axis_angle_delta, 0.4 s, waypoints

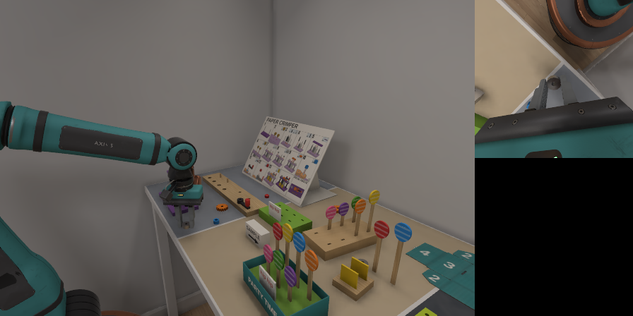R 384 -113 841, 0 0 -100, -59 81 0, 26. Base. Camera -48 -721 1281, 71 63 -31, 66 -75 -4

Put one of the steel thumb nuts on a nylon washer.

position: 1.6 2.9 10.4; rotation: 0.00 -0.01 1.00 23.8; gripper: 1.7
